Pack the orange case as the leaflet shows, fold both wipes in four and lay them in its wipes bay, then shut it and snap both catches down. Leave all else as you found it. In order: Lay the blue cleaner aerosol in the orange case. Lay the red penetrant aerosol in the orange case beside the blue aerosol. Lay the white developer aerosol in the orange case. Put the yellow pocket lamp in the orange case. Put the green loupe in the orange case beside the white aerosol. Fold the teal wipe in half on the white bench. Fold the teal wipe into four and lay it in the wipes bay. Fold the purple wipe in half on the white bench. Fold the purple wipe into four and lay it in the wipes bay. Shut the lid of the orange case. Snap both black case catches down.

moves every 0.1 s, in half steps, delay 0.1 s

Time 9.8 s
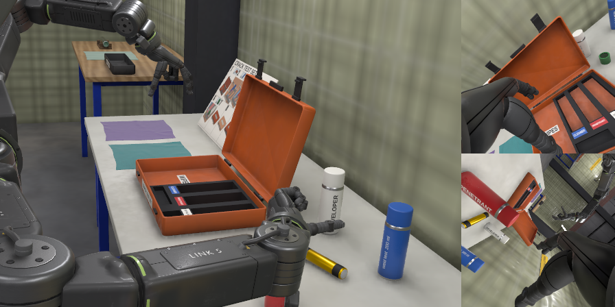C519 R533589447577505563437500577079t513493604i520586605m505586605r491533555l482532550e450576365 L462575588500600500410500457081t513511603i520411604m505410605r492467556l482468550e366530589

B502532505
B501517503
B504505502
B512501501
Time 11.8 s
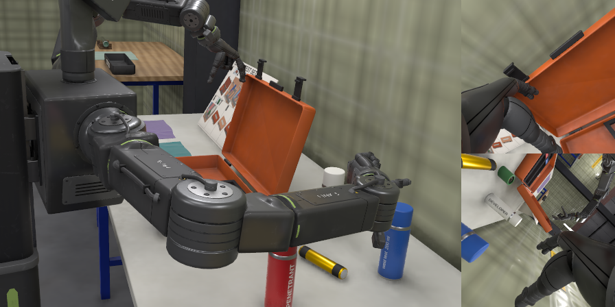C519 R574589488575505566434500575079t513493604i520586605m505586605r491533555l482532550e494576404 L499575627500600500411500455081t513511603i520411604m505410605r492467556l482468550e403530626

hold
hold
hold
R498520504499498498500
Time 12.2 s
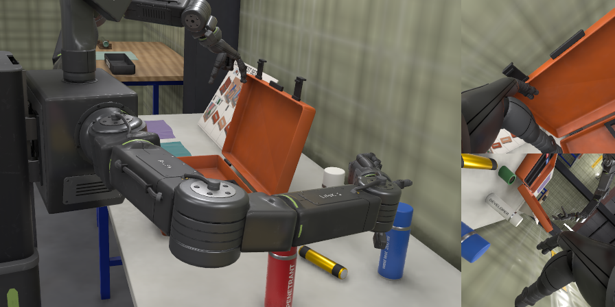C519 R575589488575505566434500575079t513493604i520586605m505586605r491533555l482532550e494576404 L500575627500600500411500455081t513511603i520411604m505410605r492467556l482468550e404530626

R500546510496496498500
R499576513495494496500
R496594512495494496500
R493606507495496496500
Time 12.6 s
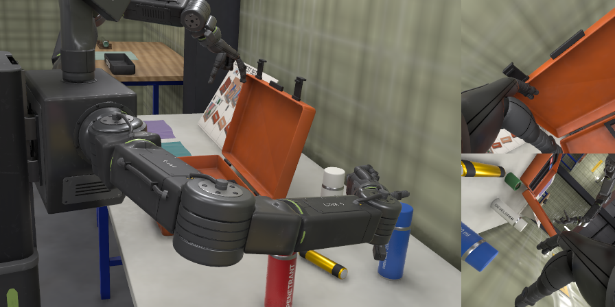C519 R575598490574505567433502574079t513493604i520586605m505586605r491533555l482532550e496577406 L500575627500600500411500455081t513511603i520411604m505410605r492467556l482468550e404530626

R490608502
R488600496500500500500
R487588495504504502500
R493568497505506504500
